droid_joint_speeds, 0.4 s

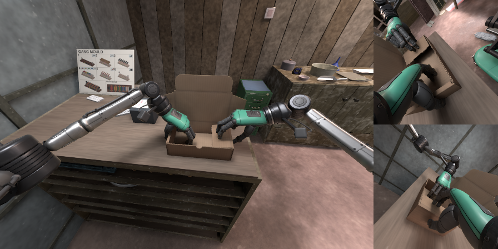R joints 58 47 -47 91 116 -67 -61, 511 -98 73, 3 41 -91, 6 91 41, 42, tips 15 19 124, 24 76 126, 6 76 125, -10 40 66, -22 39 60. L joints 73 36 -62 86 92 -80 -49, 518 84 32, 1 9 -100, 4 99 9, 63, tips 15 -9 124, 24 -92 124, 6 -81 125, -10 -41 62, -21 -40 56. Torso joints 239. Base. Head 6 32. Camera 143 9 422, 77 8 -63, 10 -100 -1

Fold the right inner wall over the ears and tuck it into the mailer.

[0.29, -0.06, -0.29, -0.01, -0.35, -0.16, 0.27, 0.83, 0.000, 0.012, -0.002, 0.000, -0.008, -0.003, 0.000, -0.009, -0.001, 0.000, 0.002, -0.009, 0.000, 0.000, -0.009, 0.00, 0.00, 0.00, 0.00, 0.00, 0.00, 0.00, 0.51, 0.000, 0.000, 0.000, 0.000, 0.000, 0.000, 0.000, 0.000, 0.000, 0.000, 0.000, 0.000, 0.000, 0.000, 0.000, 0.000, 0.000, 0.000, 0.000, 0.00, 0.00]
